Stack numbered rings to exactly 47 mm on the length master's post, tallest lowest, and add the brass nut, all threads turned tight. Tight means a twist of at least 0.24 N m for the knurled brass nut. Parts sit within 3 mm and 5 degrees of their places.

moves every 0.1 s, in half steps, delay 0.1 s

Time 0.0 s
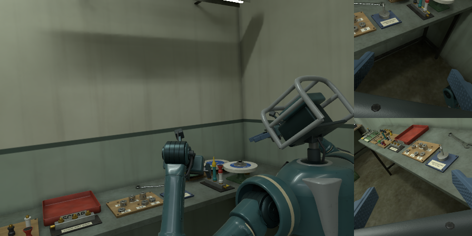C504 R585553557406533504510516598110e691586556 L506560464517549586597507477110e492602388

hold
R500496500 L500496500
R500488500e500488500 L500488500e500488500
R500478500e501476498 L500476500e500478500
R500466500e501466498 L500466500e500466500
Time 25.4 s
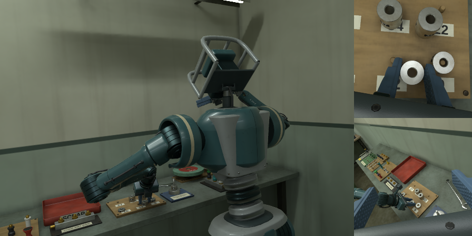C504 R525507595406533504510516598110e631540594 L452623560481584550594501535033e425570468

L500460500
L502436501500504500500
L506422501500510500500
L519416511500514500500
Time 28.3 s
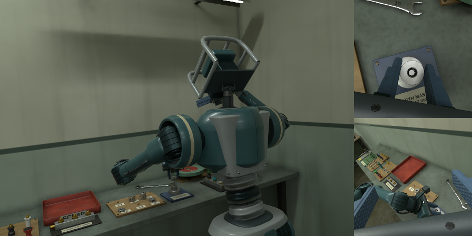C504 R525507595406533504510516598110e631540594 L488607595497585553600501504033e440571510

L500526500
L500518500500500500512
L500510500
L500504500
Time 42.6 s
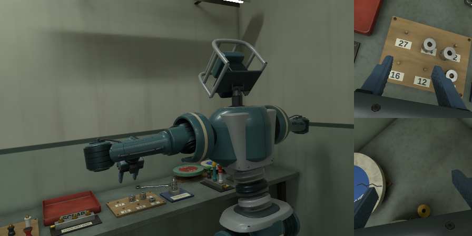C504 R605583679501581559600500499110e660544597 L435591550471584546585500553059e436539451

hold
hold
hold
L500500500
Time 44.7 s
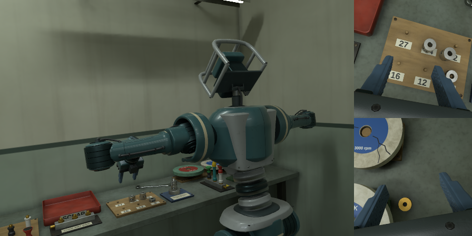C504 R607590678458582539566498575071e666537591 L434591550471584546585500553059e436538451

R501512494499464497495
R501512494498464499500
R503510495500464500494
R503510495501464498500
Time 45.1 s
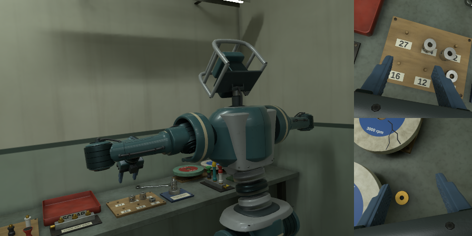C504 R607593676449582525543499590060e664541593 L434591550471584546585500553059e436538451

R502510492499464497495
R503510493499464497500
R503510493500464500497
R503514493500464500500
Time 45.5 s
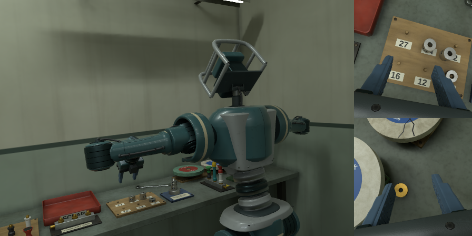C504 R608595675445583510516499599052e659546597 L434591550471584546585500553059e436538451

R504518491499464497500
R503522488499464497500
R504526487499464497500
R502526486500464500500
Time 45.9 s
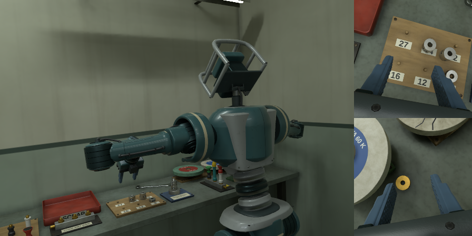C504 R609599672445583494488499599052e653551602 L434591550471584546585500553059e436538451

R502524486500464500497
R502524486499466497500
R500522487499468497500
R501518489500474500500
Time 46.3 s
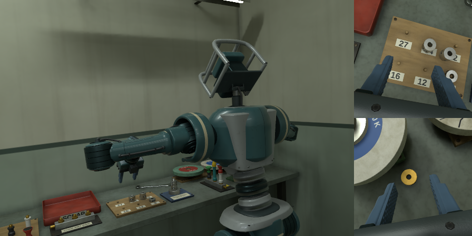C504 R609605669449584480463500593049e647554606 L434591550471584546585500553059e436538451

R502516492500478500500
R501512494501484498500
R500508496501490498500
hold
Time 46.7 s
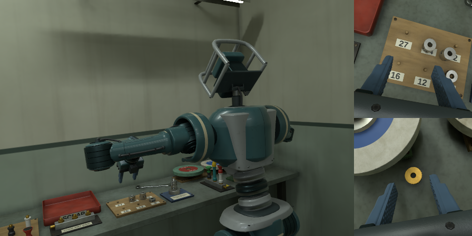C504 R609607668452584474451500587049e644555608 L434591550471584546585500553059e436538451

hold
hold
R494518495
R485538490
R481550489
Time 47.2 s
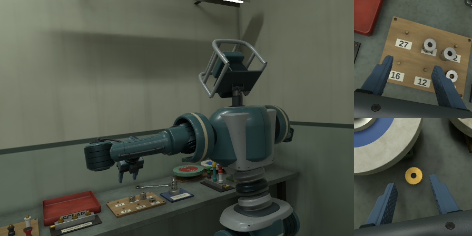C504 R608610667452584474451500587049e644557607 L434591550471584546585500553059e436538451

R481548489
R484542488
R486536491
R487528494
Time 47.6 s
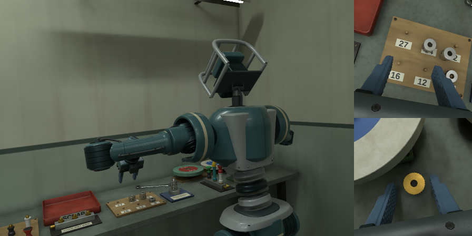C504 R604620664452584474451500587049e643561606 L434591550471584546585500553059e436538451

R490524493
hold
hold
R500500500
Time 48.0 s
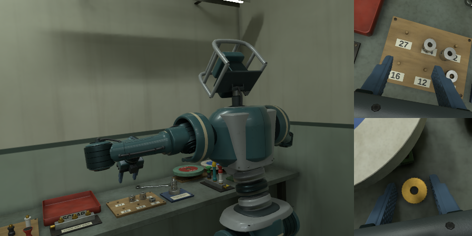C504 R603624663452584474451500587049e642562606 L434591550471584546585500553059e436538451

R500500500500500500478
hold
hold
hold
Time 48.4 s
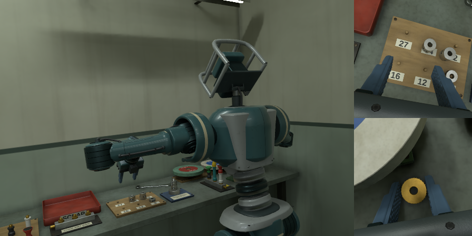C504 R603624663452584474451500587036e642562606 L434591550471584546585500553059e436538451

hold
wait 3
R507482503
R515462510
R527438518
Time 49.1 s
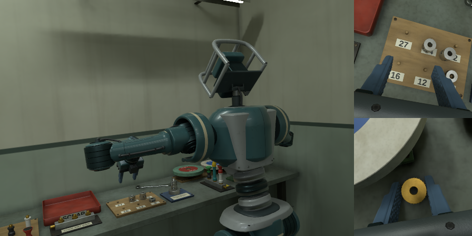C504 R604620664452584474451500587035e643561606 L434591550471584546585500553059e436538451

R530418521
R510408516498504499500
R482408509498510499500
R449418500499516502500
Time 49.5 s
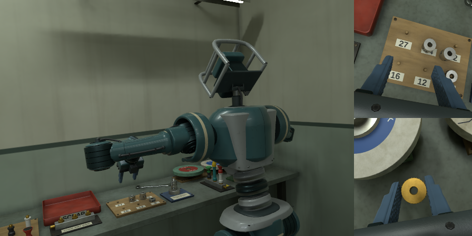C504 R606601668452584475454500589035e645554607 L434591550471584546585501553059e436538451

R425428490501518503500
R413440482500518500500
R410446479499520502500
R408454473499520502500
